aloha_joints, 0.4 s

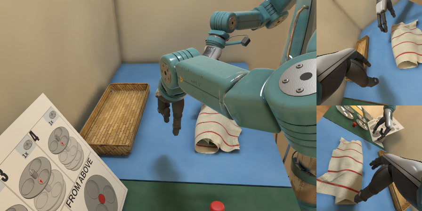R joints 25 39 -52 119 44 -61 -6, 352 -84 86, 1 1 -100, 45 89 1, 96, tips 15 -12 123, 21 106 124, 4 101 126. L joints 44 59 -63 114 64 -46 -5, 412 192 117, 1 -2 -100, -58 81 -2, 28, tips 15 -17 125, 15 -76 125, 6 -43 74. Torso joints 385. Base. Camera 256 811 528, 25 -84 -49, -96 -26 -6
[0.760, 1.029, -1.102, 1.990, 1.117, -0.794, -0.090, 0.29, 0.015, -0.017, 0.125, 0.015, -0.076, 0.125, 0.006, -0.043, 0.074, 0.444, 0.679, -0.900, 2.079, 0.776, -1.063, -0.101, 1.00, 0.015, -0.012, 0.123, 0.021, 0.106, 0.124, 0.004, 0.101, 0.126, 0.385, 0.000, 0.000, 0.000]

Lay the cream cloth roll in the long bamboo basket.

[0.759, 1.032, -1.102, 1.990, 1.120, -0.792, -0.093, 0.29, 0.015, -0.017, 0.125, 0.015, -0.077, 0.125, 0.006, -0.044, 0.074, 0.444, 0.677, -0.901, 2.079, 0.774, -1.065, -0.099, 1.00, 0.015, -0.012, 0.123, 0.021, 0.106, 0.124, 0.004, 0.107, 0.125, 0.385, 0.000, 0.000, 0.028]
